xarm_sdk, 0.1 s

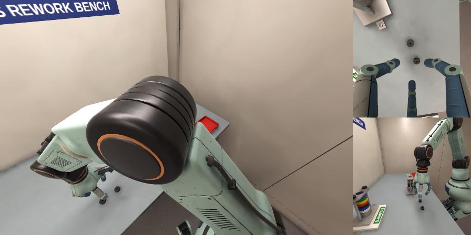R 326 391 950, 1 1 -100, -86 51 0, 61, tips 0 -38 147, 33 19 146, -34 19 147. Base. Camera 47 174 1515, 64 -31 -70, -43 -90 0
arm.set_servo_cartesian([326.1, 391.3, 949.6, -179.8, 0.8, -120.8])
arm.set_gripper_position(362)
arm.move_thumb(0.0, -38.2, 146.8)
arm.move_index(32.8, 19.2, 146.5)
arm.move_middle(-33.5, 19.0, 146.8)
base.move(0.0, 0.0, 0.0)

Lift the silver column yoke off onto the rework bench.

arm.set_servo_cartesian([345.8, 366.3, 990.0, -179.7, 0.5, -128.9])
arm.set_gripper_position(367)
arm.move_thumb(0.0, -38.7, 146.6)
arm.move_index(32.8, 19.3, 146.4)
arm.move_middle(-33.2, 18.6, 146.6)
base.move(0.0, 0.1, 0.0)
